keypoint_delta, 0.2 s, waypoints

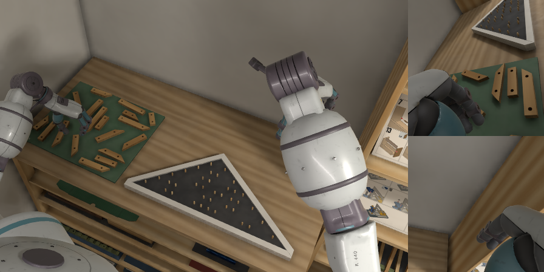R 266 823 728, 0 100 0, 78 0 62, 119, tips 21 -14 152, 30 130 154, 6 130 155. L -438 1309 1078, -1 100 -1, -99 -1 -11, 37, tips 21 -29 153, 34 -87 154, 9 -86 154. Base. Camera 1391, 3 78 63, 100 -3 0

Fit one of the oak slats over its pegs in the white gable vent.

R500499501499501499500501498 L497504493507500502497500502t500500500i500500501m500500501 B500500500
